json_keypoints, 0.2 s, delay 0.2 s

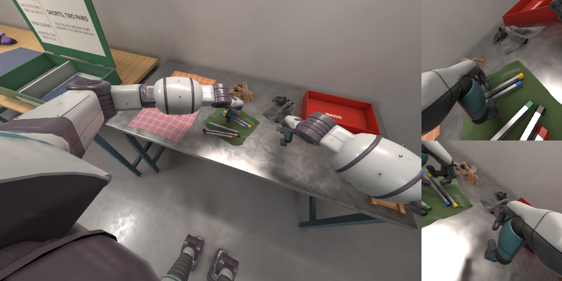R 667 -122 68, 0 0 -100, 99 13 0, 15, tips 24 33 134, 26 83 135, 9 54 93. L 725 144 24, 0 -1 -100, -97 25 0, 13, tips 24 -35 133, 26 -83 135, 9 -54 93. Base. Head 24 57. Camera 156 28 671, 49 22 -84, 41 -91 0
{"right": {"points": [666.4, -121.8, 188.4, 649.4, -124.1, 68.3, 684.2, -119.5, 68.4], "thumb": [23.6, 33.0, 133.6], "index": [25.8, 83.0, 134.8], "middle": [8.5, 54.0, 92.6]}, "left": {"points": [725.2, 144.9, 144.3, 708.6, 148.1, 24.3, 740.8, 139.9, 24.3], "thumb": [24.0, -35.1, 133.4], "index": [25.5, -83.2, 135.3], "middle": [8.5, -54.4, 92.7]}, "base": [0.0, 0.0, 0.000], "head": [0.421, 1.001]}

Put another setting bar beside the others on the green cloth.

{"right": {"points": [666.0, -121.8, 188.5, 649.2, -124.1, 68.4, 684.1, -119.6, 68.6], "thumb": [23.7, 33.0, 133.6], "middle": [8.5, 54.1, 92.6]}, "left": {"points": [716.1, 147.1, 157.3, 699.1, 150.0, 37.4, 732.0, 142.6, 37.3], "thumb": [24.1, -34.5, 133.5], "index": [25.4, -82.7, 135.2], "middle": [8.5, -53.9, 92.5]}, "head": [0.420, 1.001]}
